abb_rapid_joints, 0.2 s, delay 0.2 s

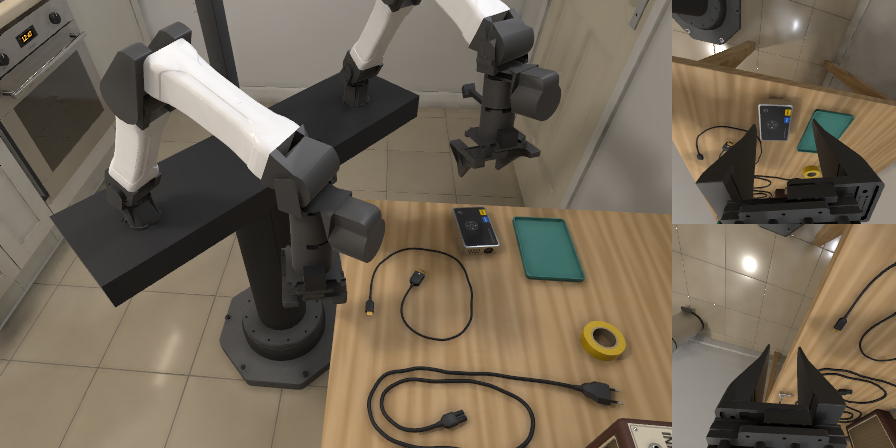R joints 15 32 82 64 99 52, 438 -191 93, 9 -14 -99, 61 79 -6, 37. L joints 11 31 78 59 87 -20, 470 225 113, 19 -8 -98, 52 85 3, 75. Camera 780 -448 681, -51 47 -72, 69 72 -2
T_ROB_R: MoveAbsJ [14.9,31.8,81.7,63.6,99.0,52.3], vmax, fine, tool0;
T_ROB_R: g_MoveTo 37.0;
T_ROB_L: MoveAbsJ [11.3,31.3,78.0,59.0,87.4,-19.9], vmax, fine, tool0;
T_ROB_L: g_MoveTo 75.0;

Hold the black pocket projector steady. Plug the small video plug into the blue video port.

T_ROB_R: MoveAbsJ [20.5,42.8,71.0,63.2,102.5,66.1], vmax, fine, tool0;
T_ROB_R: g_MoveTo 34.0;
T_ROB_L: MoveAbsJ [17.1,45.2,60.7,58.9,87.0,-20.5], vmax, fine, tool0;
